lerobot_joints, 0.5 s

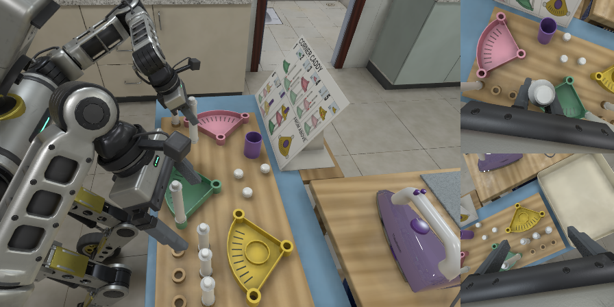R joints 114 55 -69 101 -93 110 52, 460 -287 335, 49 -8 -87, -16 -99 0, 110. L joints 115 34 -95 112 -94 90 87, 457 112 192, 44 8 -89, 17 -99 0, 24. Torso joints 303. Camera 495 -547 726, 8 69 -72, 100 -7 4
{"right_j1.pos": 114.5, "right_j2.pos": 54.5, "right_j3.pos": -69.3, "right_j4.pos": 100.5, "right_j5.pos": -93.3, "right_j6.pos": 109.9, "right_j7.pos": 52.3, "right_grip.pos": 100, "left_j1.pos": 115.5, "left_j2.pos": 34.2, "left_j3.pos": -94.9, "left_j4.pos": 112.2, "left_j5.pos": -93.7, "left_j6.pos": 89.6, "left_j7.pos": 86.7, "left_grip.pos": 22, "t1.pos": 302.7}

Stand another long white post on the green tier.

{"right_j1.pos": 114.5, "right_j2.pos": 54.5, "right_j3.pos": -69.3, "right_j4.pos": 100.5, "right_j5.pos": -93.2, "right_j6.pos": 109.9, "right_j7.pos": 52.3, "right_grip.pos": 100, "left_j1.pos": 108.4, "left_j2.pos": 19.3, "left_j3.pos": -93.3, "left_j4.pos": 94.4, "left_j5.pos": -96.7, "left_j6.pos": 79.6, "left_j7.pos": 65.9, "left_grip.pos": 12, "t1.pos": 302.8}
